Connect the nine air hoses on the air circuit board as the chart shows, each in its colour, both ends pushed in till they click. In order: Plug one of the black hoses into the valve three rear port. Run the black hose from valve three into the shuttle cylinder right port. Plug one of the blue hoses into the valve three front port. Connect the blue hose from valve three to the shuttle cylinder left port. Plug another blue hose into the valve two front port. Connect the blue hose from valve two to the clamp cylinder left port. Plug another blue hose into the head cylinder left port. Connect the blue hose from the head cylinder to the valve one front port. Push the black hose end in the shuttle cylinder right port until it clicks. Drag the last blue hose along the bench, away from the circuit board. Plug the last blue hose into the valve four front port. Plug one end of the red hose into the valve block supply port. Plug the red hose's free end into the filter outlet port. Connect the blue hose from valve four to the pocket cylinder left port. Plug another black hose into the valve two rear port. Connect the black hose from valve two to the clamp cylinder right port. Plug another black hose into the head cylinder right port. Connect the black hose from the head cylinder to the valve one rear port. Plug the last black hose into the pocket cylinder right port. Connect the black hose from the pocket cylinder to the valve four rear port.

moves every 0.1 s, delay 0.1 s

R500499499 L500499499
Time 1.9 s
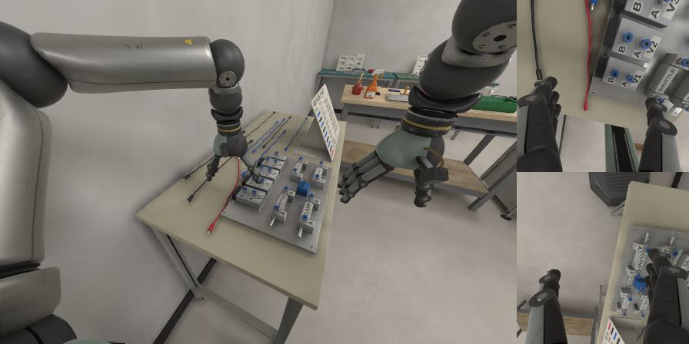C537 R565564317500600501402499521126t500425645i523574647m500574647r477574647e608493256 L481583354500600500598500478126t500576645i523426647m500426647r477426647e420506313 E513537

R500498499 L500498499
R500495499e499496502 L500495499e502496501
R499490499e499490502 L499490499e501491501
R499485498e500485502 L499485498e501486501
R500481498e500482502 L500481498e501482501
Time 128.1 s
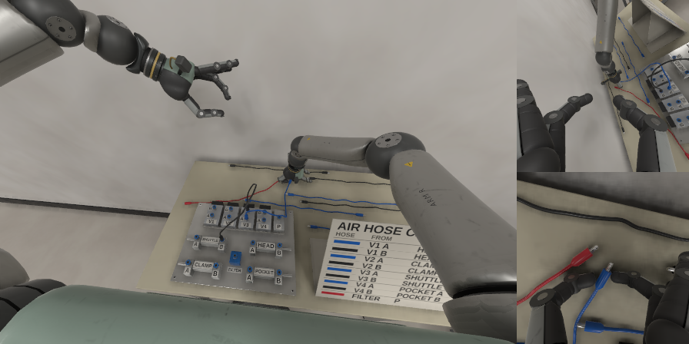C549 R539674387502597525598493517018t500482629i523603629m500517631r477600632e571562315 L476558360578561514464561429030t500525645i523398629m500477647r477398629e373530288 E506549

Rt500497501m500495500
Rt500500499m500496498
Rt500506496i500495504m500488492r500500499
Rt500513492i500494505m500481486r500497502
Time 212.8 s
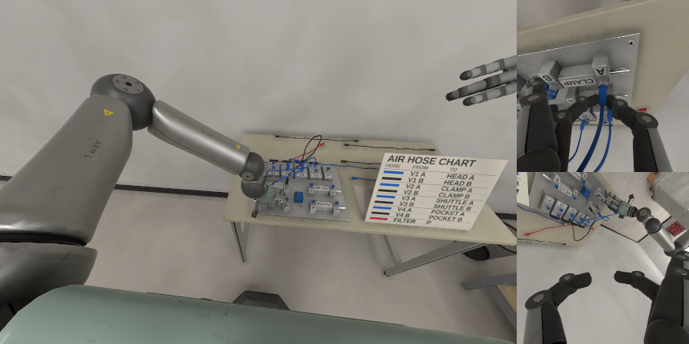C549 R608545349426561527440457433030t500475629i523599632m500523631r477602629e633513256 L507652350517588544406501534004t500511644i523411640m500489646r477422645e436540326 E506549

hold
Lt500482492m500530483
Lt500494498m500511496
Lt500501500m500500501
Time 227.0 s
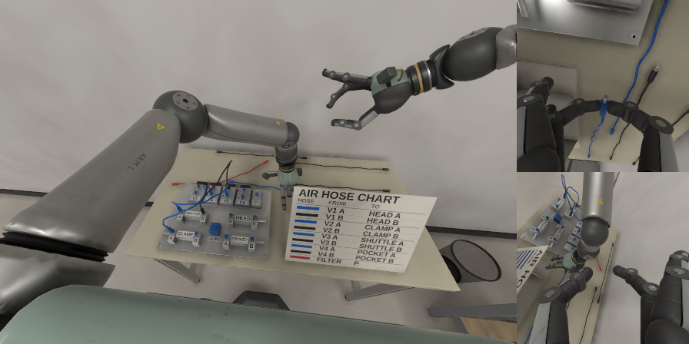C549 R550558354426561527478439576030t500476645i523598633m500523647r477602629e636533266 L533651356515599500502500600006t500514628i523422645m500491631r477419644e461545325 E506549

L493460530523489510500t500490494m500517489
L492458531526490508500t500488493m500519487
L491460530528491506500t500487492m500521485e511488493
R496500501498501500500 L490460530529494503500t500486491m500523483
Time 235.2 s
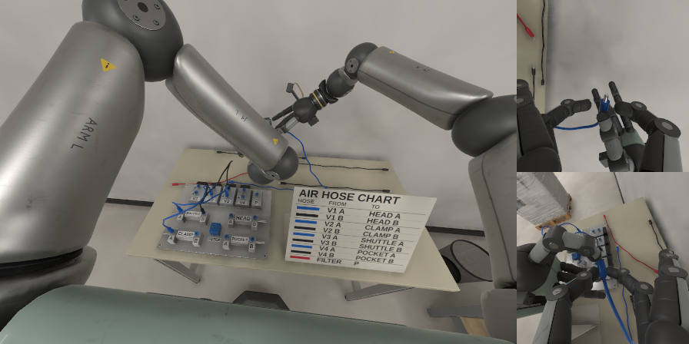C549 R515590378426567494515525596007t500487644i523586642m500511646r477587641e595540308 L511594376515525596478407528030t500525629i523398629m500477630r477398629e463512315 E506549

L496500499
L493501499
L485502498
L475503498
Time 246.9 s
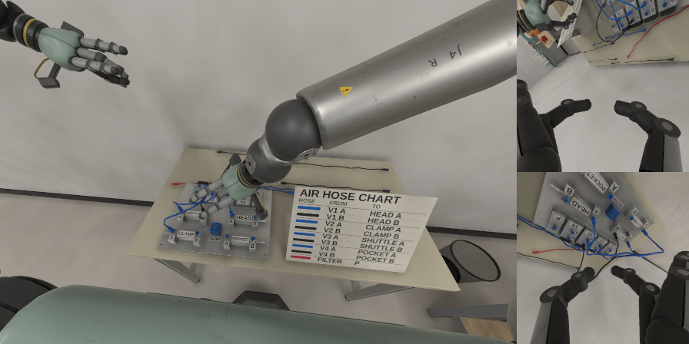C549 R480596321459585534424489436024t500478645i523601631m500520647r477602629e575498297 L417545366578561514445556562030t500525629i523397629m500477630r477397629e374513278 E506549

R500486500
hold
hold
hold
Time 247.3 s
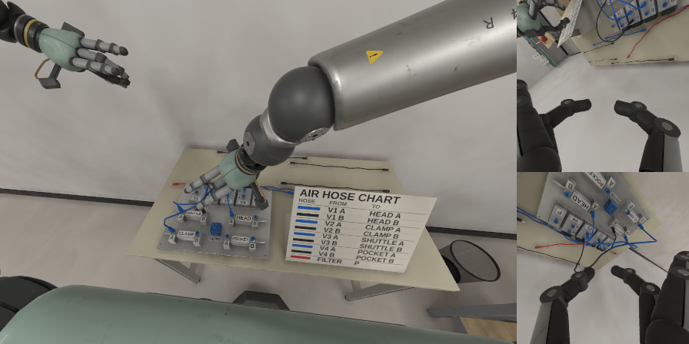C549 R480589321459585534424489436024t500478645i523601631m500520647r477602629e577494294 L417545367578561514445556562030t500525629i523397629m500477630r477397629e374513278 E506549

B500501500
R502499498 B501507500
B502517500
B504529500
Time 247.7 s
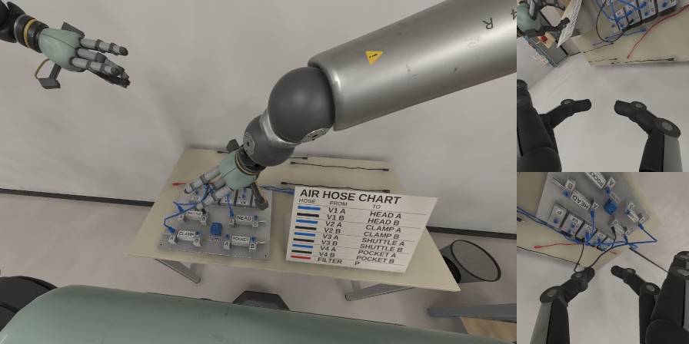C549 R480589321459585534424489436024t500478645i523601631m500520647r477602629e576494294 L417545367578561514445556562030t500525629i523397629m500477630r477397629e373514278 E506549

L495501500 B506539499
B507547499
B508552499
B508553500
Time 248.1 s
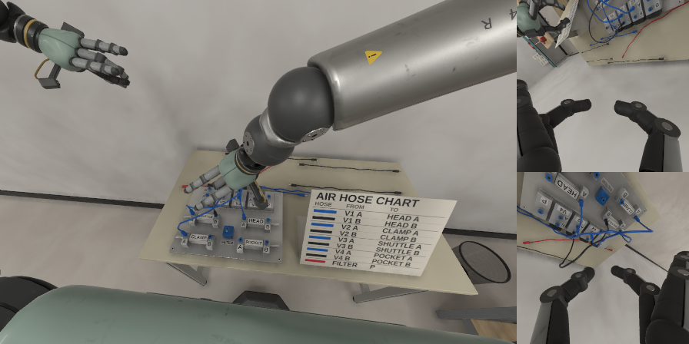C549 R480589321459585534424489436024t500478645i523601631m500520647r477602629e576494294 L417545367578562514445556562030t500525629i523397629m500477630r477397629e373513278 E506549

B507551500
B506546499
B505537499
B504529500
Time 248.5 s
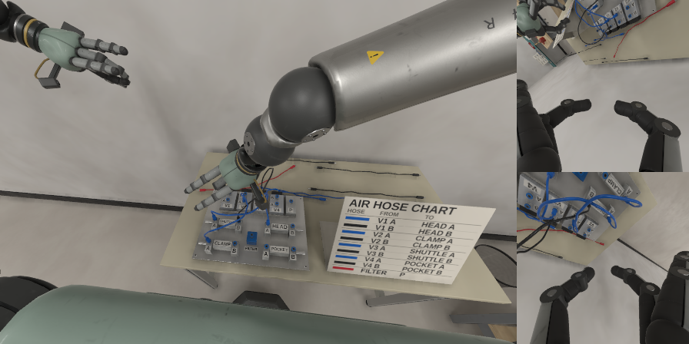C549 R481589321460585534424489436024t500478645i523601631m500520647r477602629e579494293 L417546366578561514445556562030t500525629i523397629m500477630r477397629e376513278 E506549

B503517500
hold
hold
hold
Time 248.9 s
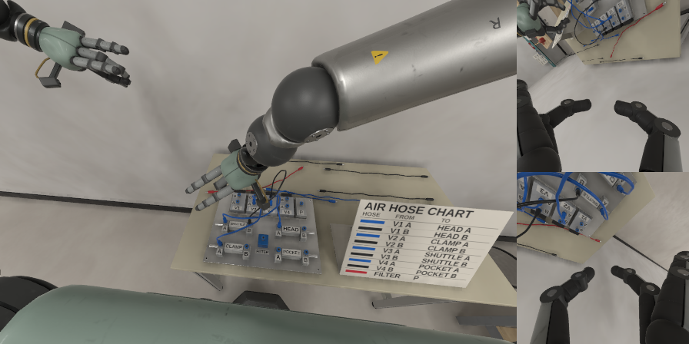C549 R481589320460585534424489436024t500478645i523601631m500520647r477602629e580494293 L418545366578561514445556562030t500525629i523397629m500477630r477397629e376514278 E506549

hold
hold
hold
hold
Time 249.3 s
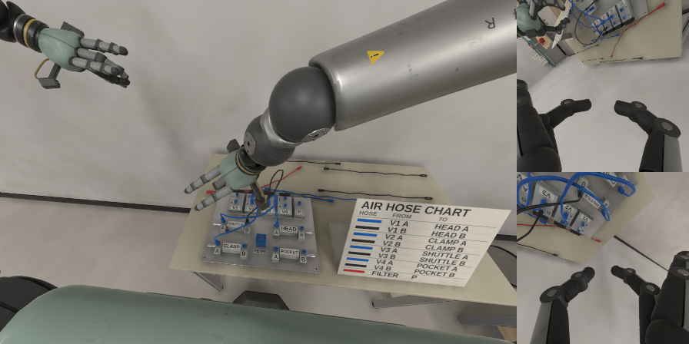C549 R480589321459585534424489436024t500478645i523601631m500520647r477602629e576494294 L417545367578561514445556562030t500525629i523397629m500477630r477397629e373514278 E506549

R502499499
hold
hold
Rt500498501m500502501
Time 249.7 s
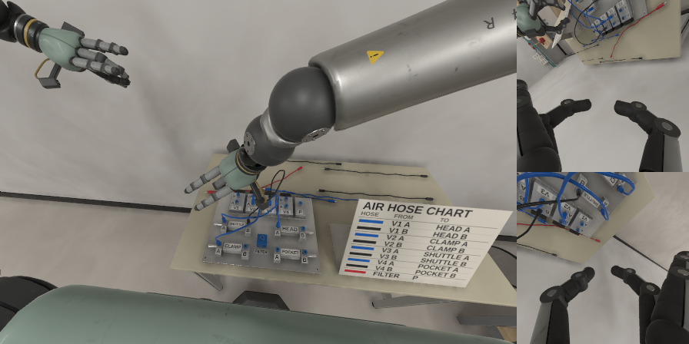C549 R480589321459585534424489436024t500478645i523601631m500520647r477602629e577494293 L417545367578561514445556562030t500525629i523397629m500477630r477397629e374513278 E506549

Rt500488504m500512503
Rt500470506m500531505
Rt500455502m500542501
Rt500456498m500543497
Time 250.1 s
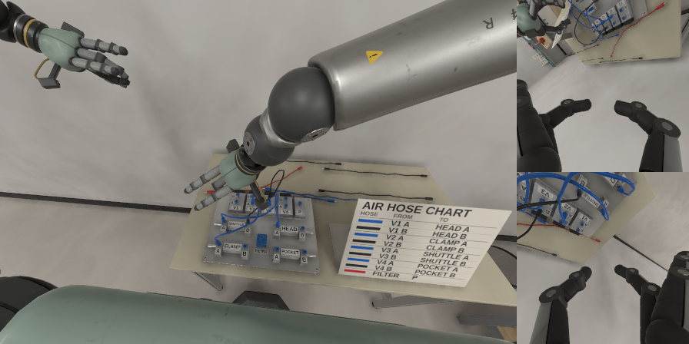C549 R480589321459585534424489436044t500469648i523601631m500531650r477602629e577494294 L417545367578561514445556562030t500525629i523397629m500477630r477397629e374513278 E506549

Rt500470495
Rt500481494m500515496
Rt500491496
hold
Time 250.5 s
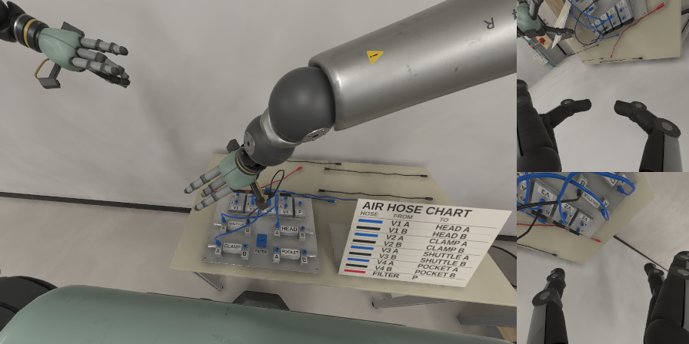C549 R480589321459585534424489436126t500428647i523601631m500572648r477602629e577494294 L417545367578561514445556562030t500525629i523397629m500477630r477397629e374513278 E506549

Rt500498499 Lt500501501m500499501
Lt500509509m500491509
Lt500525516m500473516
Lt500539516m500458515
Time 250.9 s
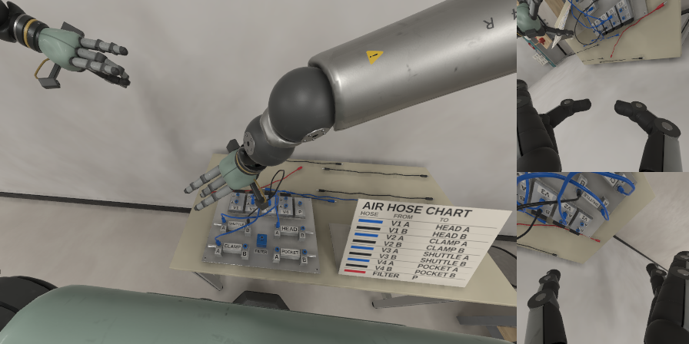C549 R480589321459585534424489436126t500424645i523601631m500574647r477602629e577494294 L417545367578561514445556562034t500526631i523397629m500475633r477397629e374513278 E506549

Lt500542508m500463508
Lt500530502
Lt500518498m500487499
Lm500493499
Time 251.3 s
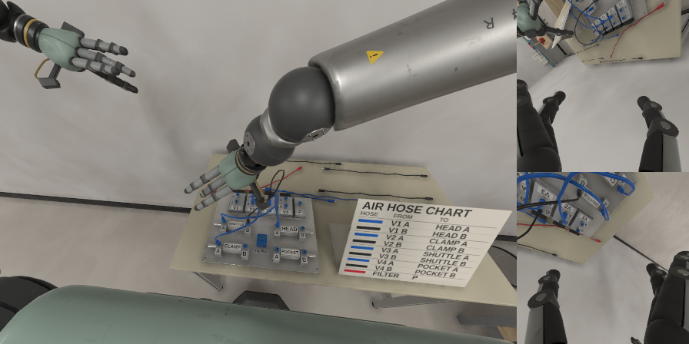C549 R480589321459585534424489436126t500424645i523601631m500574647r477602629e577494294 L417545367578561514445556562118t500568647i523397629m500433648r477397629e374513278 E506549

hold
R504499499t500504500i500502498m500497500 L502499498501501500500t500497500m500503500
R511499502501499498500t500507500m500494500 L505500498504503501500t500493500m500508500
R521500505502498496500t500510500m500491500 L509500498507507503500t500490500m500510500
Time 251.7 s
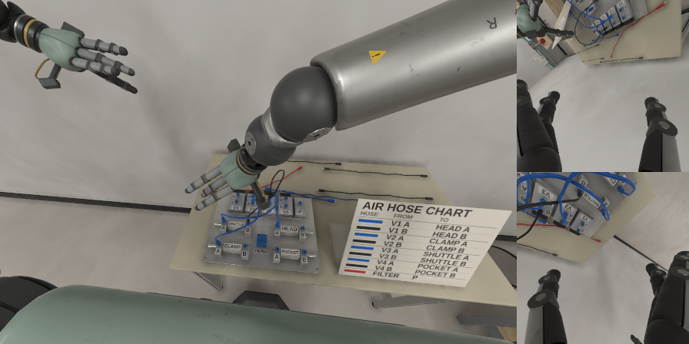C549 R481589321460585534424489436126t500426645i523601631m500572647r477602629e578494293 L417545366578561514445555563126t500574645i523397629m500428647r477397629e374513278 E506549

R535501509502497493500t500511500m500490500 L514501497512512504500t500490499m500511499
R546502512502496491500t500510500m500489500e525499489 L519502497517515505500t500491499m500510499
R552503515502495489500t500509500m500489500e526499488 L521502496520518505500t500492500m500511500e499504503
R553505515501494488500m500489500e524501489 L521502496521519505500t500493500m500511500e501505506
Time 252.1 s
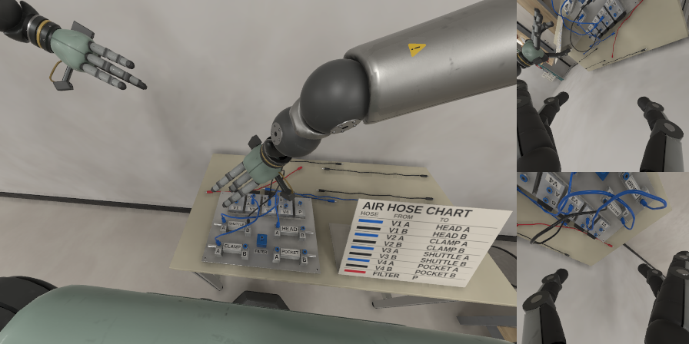C549 R497590326467588535427500432104t500438645i523600631m500560647r477602629e586494290 L423546366576564512456537582103t500562645i523397629m500442646r477397629e374513278 E506549

R554508516499494488500t500506500m500489500e521503491 L521503497522520505500t500494500m500511500e501504505
R552512516498494487500t500506500m500489499e517504494 L521503497522519505500t500493500m500512500e501503504
R553515516497494487500t500507500m500489495e513505497 L522503496522520505500t500492500m500512500e500504505
R552518515496493487500t500508499m500488490e509506500 L521503496521519504500t500492500m500512500
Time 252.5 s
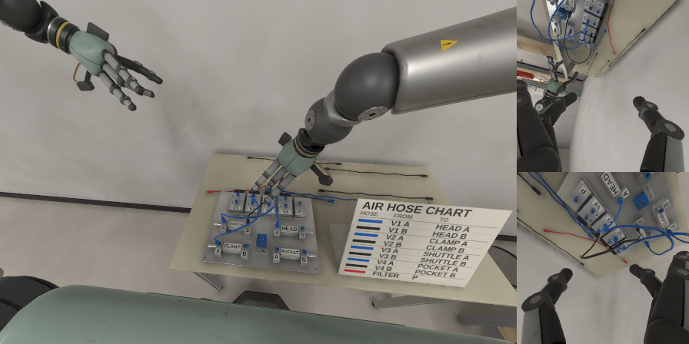C549 R520594334481593531435512425085t500444645i523600631m500547646r477602629e596495286 L432548365574566510482505598083t500555645i523397629m500455647r477397629e373515279 E506549

R552520516494493487500t500509500m500489487e506508504 L521503496521520504500t500491500m500512500
R550524515493493488500t500509497m500490488e508518511 L521503496521520504500t500491500m500512500
R548527515493493489500t500509494m500490492e511528517 L522503497522519504500t500491500m500512500
R547530515492493490500t500509491m500490496e511535520 L522503497522519503500t500491500m500510500
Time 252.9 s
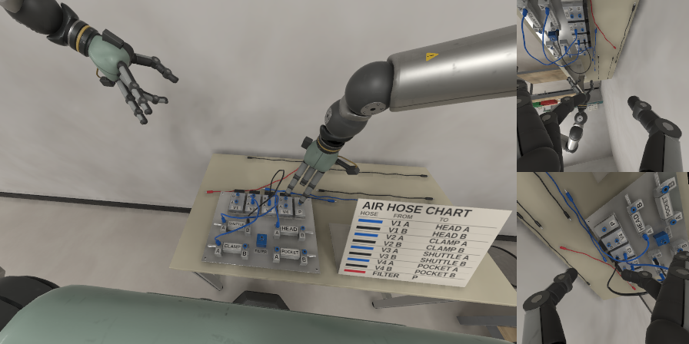C549 R542604341496598521446516417061t500453644i523600631m500532632r477602629e601500287 L441550364573568509513474596060t500547645i523397629m500468647r477397629e374516280 E506549

R546533514491492490500t500509488m500490499e506534520 L522502496522520503500t500491500m500505500
R545536514490492490500t500510488m500495500e503535520 L521503496522519502500t500490500m500504500
R544538513490492491500t500510492m500495501e497533520 L521503496522519502500t500489499m500502500
R540539512490493493500t500508496m500496500e490527519 L520503496521519502500t500488499e501505506
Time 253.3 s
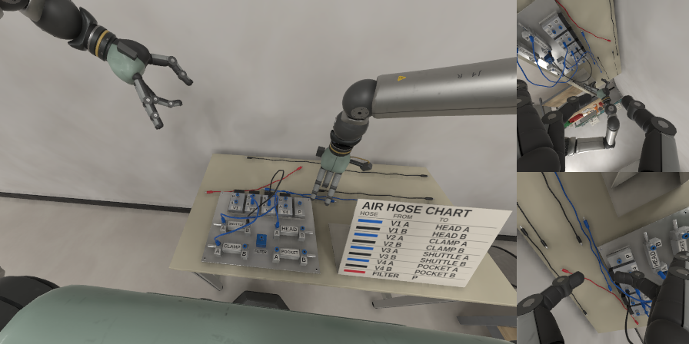C549 R562620348508599507458510410039t500466631i523600631m500522630r477602629e604514295 L450552363573568510540446574043t500537645i523397629m500476647r477397629e373516279 E506549

R539541513490493494500t500507499m500497500e488531521 L521503496522519502500t500498499m500504499
R537543512490493494500t500506501e487535521 L520503496522518502500t500492498i500504503m500515495r500503502
R534544510491494495500t500507501e484535520 L521503496523519502500t500498500i500501500m500499500r500501500
R526542508493495496500t500505500e482534518 L522503496522519501500t500496500i500499500m500496501r500499499
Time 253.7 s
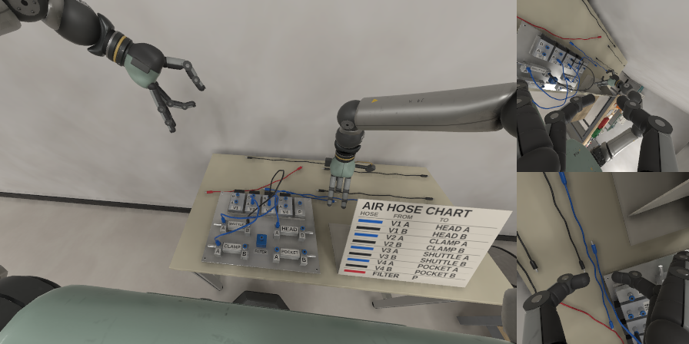C549 R579638353517598492468498405028t500474629i523600631m500519631r477602629e600528303 L458554362574567511559429538027t500529644i523399630m500484644r477399630e373517280 E506549

R518538505496497497500t500504500e489537513 L521503496522518501500t500497501
R510532502498498499500t500500499i500502498m500497499 L520503496522517501500t500494499i500500501m500508498r500501501
R504522500m500499500 L521503495523518501500t500500501i500499500m500499500r500500501
R501512499t500500499 L520503495522517501500t500500501m500499500
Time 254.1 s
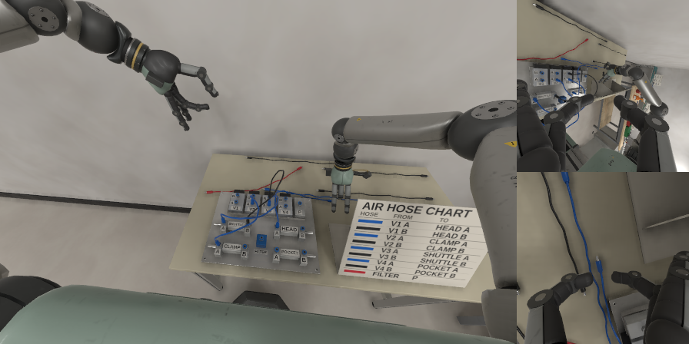C549 R585654355521597486473492404023t500477629i523600631m500518630r477602629e596542308 L467556361575565512565424496025t500525644i523398629m500482645r477398629e374517281 E506549

Rt500502500i500503497m500501500 L519503496521516501500t500500501m500494502
L516502497518513500500m500497501
R500499499 L512502498513509500500
Ri500504496 L507501498507505500500
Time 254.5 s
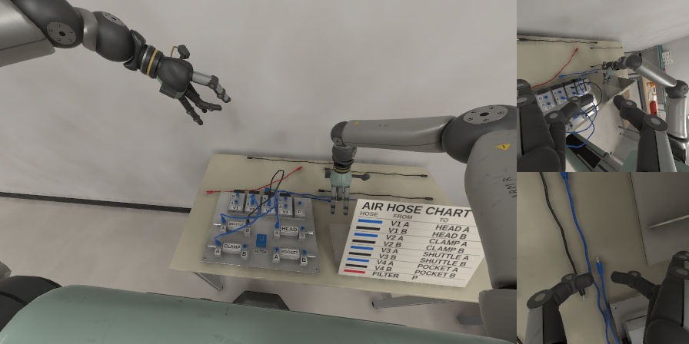C549 R585656356521597487473493404023t500478629i523600632m500519630r477602629e595544309 L475557360578562513561432460029t500525645i523398630m500478647r477398629e374517283 E506549

L503499498503502500500
hold
hold
hold
hold
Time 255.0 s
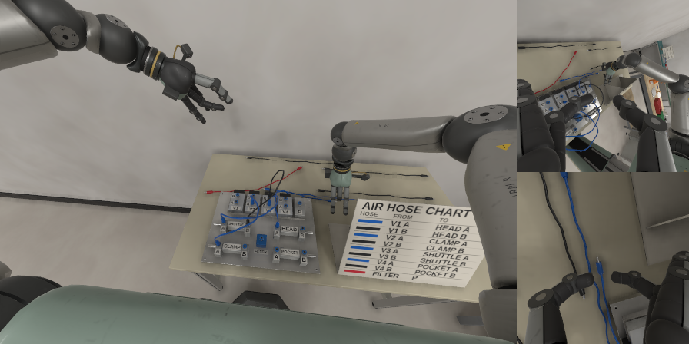C549 R585656356521597487472493404022t500479629i523600631m500519630r477602629e595544309 L476557360578561513560433455029t500524645i523399630m500478647r477398629e375517283 E506549

hold
L500500499
L499500499
hold
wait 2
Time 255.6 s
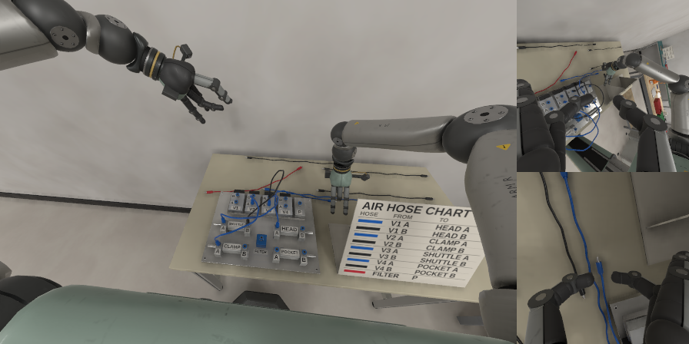C549 R585656356521597487472493404022t500479629i523600631m500519630r477602629e595544309 L475557360578561513560433456029t500524645i523399630m500478647r477398629e375517283 E506549

R500504499500499500500
R500511500500497500500e495512503
R499519500500494500500e497521503
R499524500500493500500
R500524500500494500500
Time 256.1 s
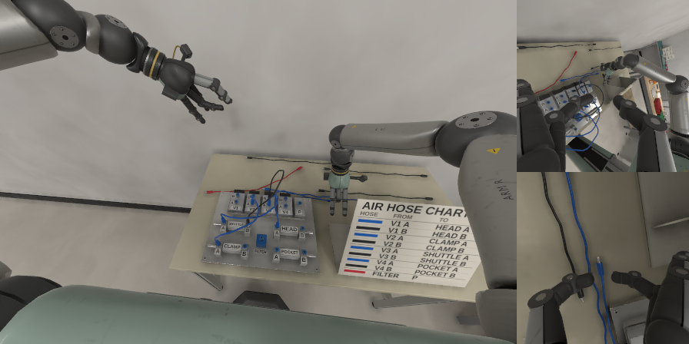C549 R585661356522597488477493403022t500479629i523600631m500519630r477602629e595548309 L476557360578561513560433456029t500524645i523399630m500478647r477398629e375517283 E506549

R500520501501495500500
R500516500e497518501
R500514498e498519500
R501510498
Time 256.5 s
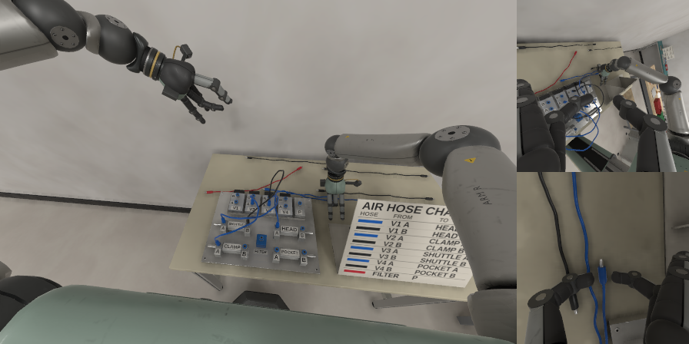C549 R585670357523597490484493402022t500479629i523600631m500519630r477602629e593556310 L476557360578561513560433456029t500524645i523399630m500478647r477398629e375517283 E506549

R500506499t500502500i500503498m500499500
R500504499t500505500m500495500
hold
R500502498m500495500
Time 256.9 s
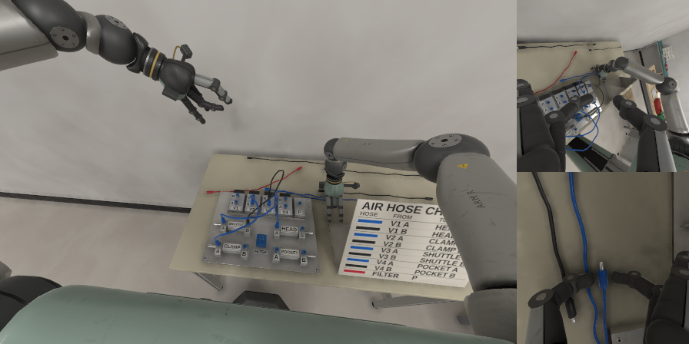C549 R585674357523597490484494402020t500480628i523601630m500518630r477602629e593559310 L476557360578561513560433456029t500524645i523399630m500478647r477398629e374517283 E506549

Rt500503500m500495500
Rm500495500
Rt500503501m500495500
Rt500503501m500495500
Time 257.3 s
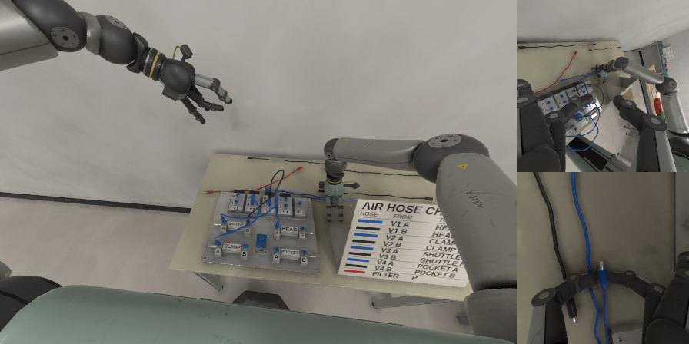C549 R585674357523597490484494402010t500484628i523602629m500512630r477602629e593559310 L476557360578561513560433456029t500524645i523399630m500478647r477398629e375517283 E506549

Rt500504501m500495500
Rt500502499i500499501m500495497
Rt500503498i500497503m500493496r500497503
Rt500504498i500495505m500492496r500495504
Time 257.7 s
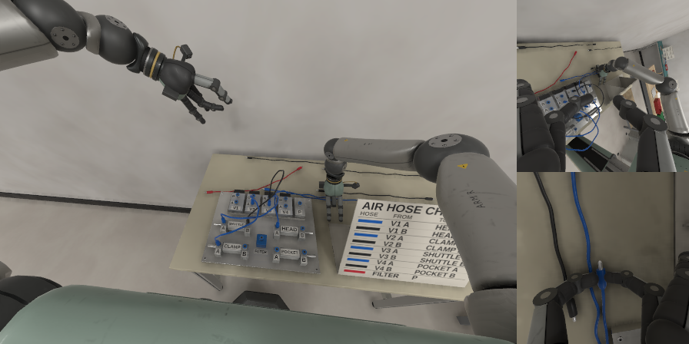C549 R585674357523597490484494402007t500485629i523602629m500509631r477602629e593559310 L476557361578561513560433456029t500524645i523399630m500478647r477398629e375517283 E506549

R501500497t500505498m500492496r500494505
R501498497t500506498i500497502m500491495r500495504
R501492497i500498501m500490494r500495504
R501485498t500507497i500498502m500489494r500495503
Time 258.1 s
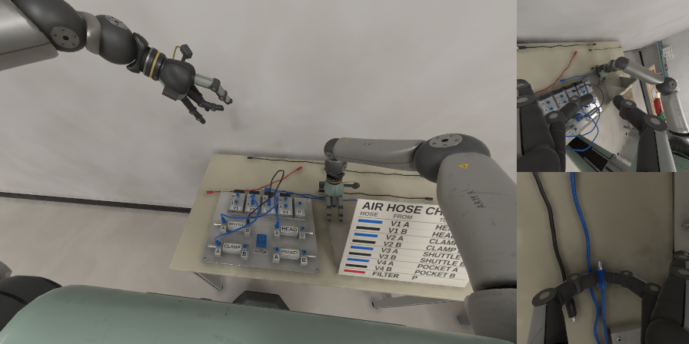C549 R585674357522597490484494402007t500485629i523598633m500509631r477597633e593559310 L476557361578561513560433456029t500524645i523399630m500478647r477398629e375517283 E506549

R500475499t500508496i500495504m500488493r500496503
R499468499
R495460499501499503500i500497502m500487492r500498502
R489456499502498506500t500509495m500486491r500497502
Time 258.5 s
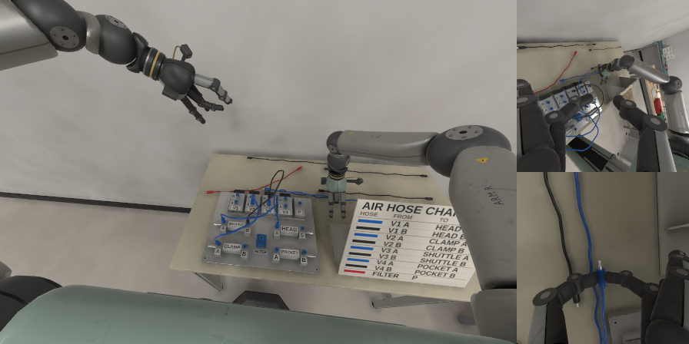C549 R585664357522597490484494402006t500485629i523594637m500509631r477592637e596553309 L476557360578561513560433456029t500524645i523399630m500478647r477398629e374517283 E506549

R483455499504496509500i500499500m500485490
R478454500506495512500t500510494i500497502
R474454500508494514500i500496502m500484490r500498501
R472453500509493515500t500511494i500495503m500483489r500498501e525478478
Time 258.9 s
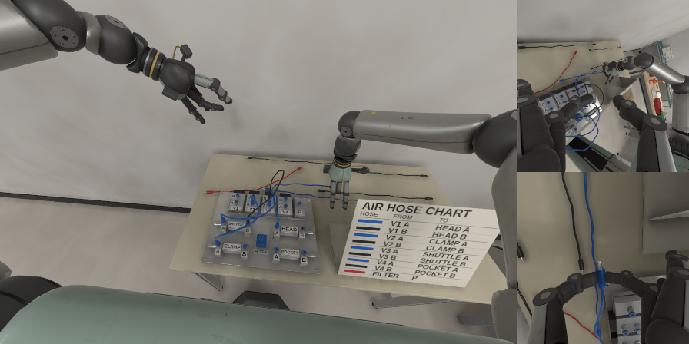C549 R577645357510599497490498401006t500485629i523592638m500509631r477589639e606541303 L476557360578561513560433456029t500524645i523399630m500478647r477398629e375517283 E506549

R472453500510493515500
R472452501510493515500t500512493i500497502m500482488r500498501
R472454500510492514500t500512492m500481487r500497501
R472454501512491513500 L501499498
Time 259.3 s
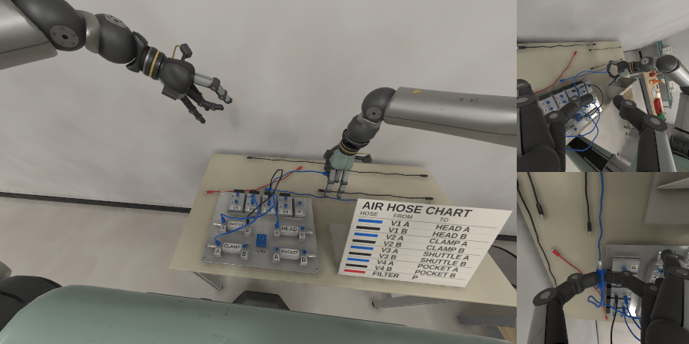C549 R565624358488599512499512401006t500485630i523587640m500509631r477587640e617532293 L475557361578561513560433456029t500524645i523399630m500478647r477398629e374517283 E506549

R472454500513491513500t500513491i500498501m500480485r500498501 L505499498
R472454500513491512500i500497501m500479485r500498501e514494482 L511498496500500501500
R472454501513490511500e511494485 L523498494501500502500
R472454501514489511500t500514490i500497501m500478483r500498502e510496486 L535497492501500502500
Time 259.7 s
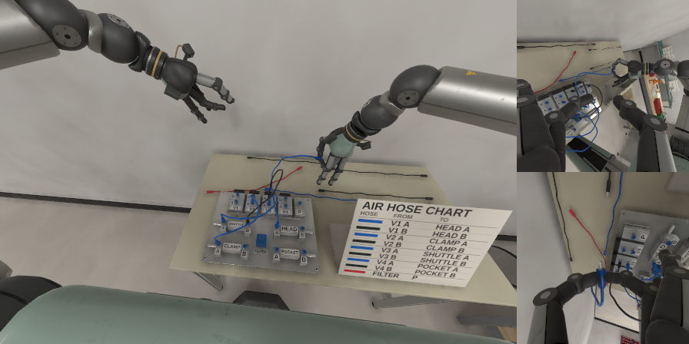C549 R552604359468591527509531405006t500485630i523584642m500509631r477584641e624529284 L478557360578562513560434456029t500524645i523399630m500478647r477398629e375516284 E506549

R472454501515489511500 L545497489
R473455500515490510500t500515490i500498501m500477482r500497502 L549498488
R473457500515490509500 L550499489
R476463501513491507500t500516489i500498502m500475481 L546501491500500498500e526491520
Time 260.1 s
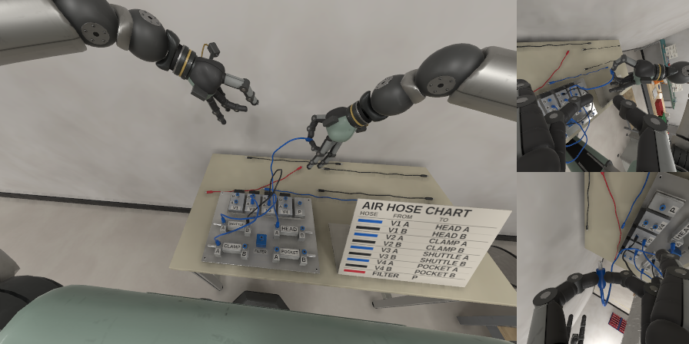C549 R539584360450578539517552416006t500485630i523582643m500509631r477583643e628528278 L495556356576563513562435455029t500524645i523399630m500478647r477398629e383512290 E506549

R482472501510493505500i500497502m500475480r500498501 L541505494
R489482500507496503500 L534511498500500498500
R495491499503498502500r500497501 L527514501
R498497499501499501500 L522516502
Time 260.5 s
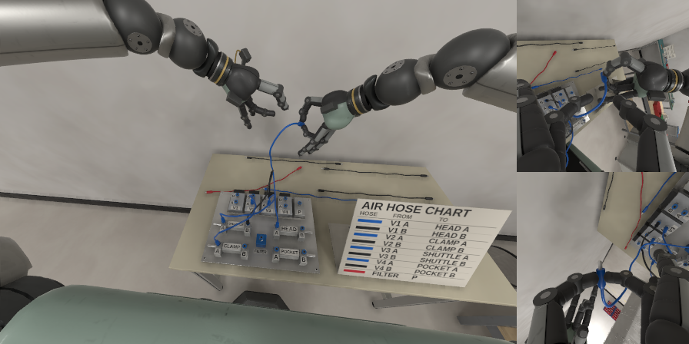C549 R531572361441568544520565427006t500485630i523580644m500509631r477580644e629528277 L512558354577562513560434455029t500524645i523399630m500478647r477398629e393509299 E506549

L515512501
L509507500
hold
L500500498
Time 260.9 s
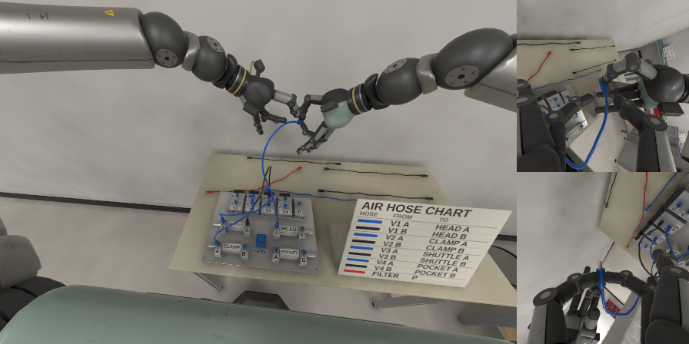C549 R530571361440566544520566428006t500485630i523579645m500509631r477577645e629528277 L521565355578561513560433455029t500524645i523399630m500478647r477398629e398511304 E506549

hold
L499499499
hold
hold
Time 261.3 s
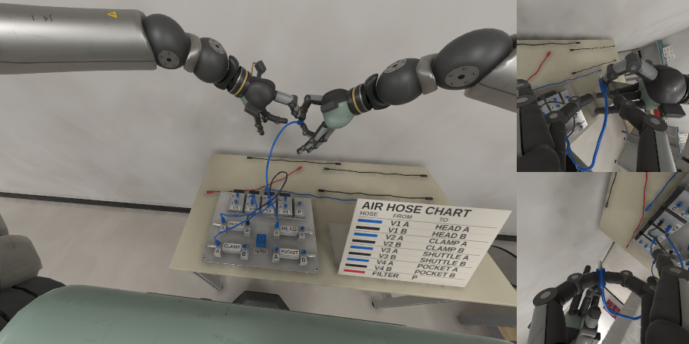C549 R530571361440566544520566428006t500485630i523579645m500509631r477577645e629528277 L521565355578561513560433455029t500524645i523399630m500478647r477398629e399511304 E506549

R499499499 L499499499
R498499498 L498499499
hold
hold
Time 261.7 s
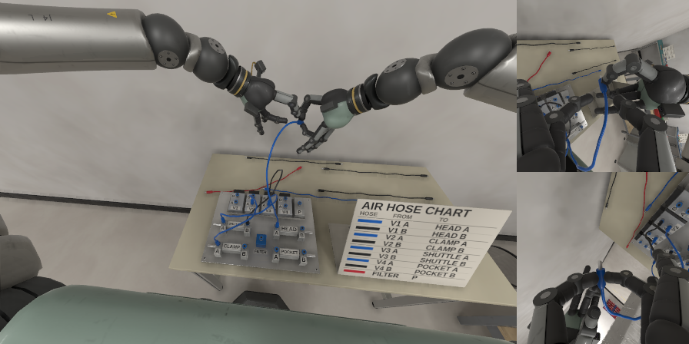C549 R530571361440566544520566428006t500485630i523579645m500509631r477577645e629528277 L521565355578561513560433455029t500524645i523399630m500478647r477398629e399511304 E506549

R499499499
hold
hold
hold
